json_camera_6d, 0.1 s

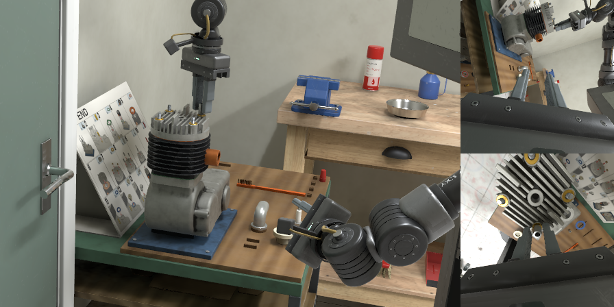R -61 -104 1680, -8 95 31, -67 -28 69, 22. L 112 107 1362, -35 -23 91, 54 -84 0, 30. Base. Camera 1542, 8 -95 -31
{"right": {"position": [-0.061, -0.104, 1.680], "rotation": [-0.742, 0.149, -0.654, -0.665, -0.283, 0.691], "gripper": 0.022}, "left": {"position": [0.112, 0.107, 1.362], "rotation": [-0.767, -0.484, -0.422, 0.535, -0.845, -0.004], "gripper": 0.030}, "base": [0.000, 0.000, 0.000]}

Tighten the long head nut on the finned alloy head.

{"right": {"position": [-0.061, -0.104, 1.680], "rotation": [-0.310, 0.268, -0.912, -0.947, -0.170, 0.272], "gripper": 0.022}, "left": {"position": [0.112, 0.108, 1.362], "rotation": [-0.767, -0.484, -0.422, 0.535, -0.845, -0.004], "gripper": 0.030}, "base": [0.000, 0.000, 0.000]}
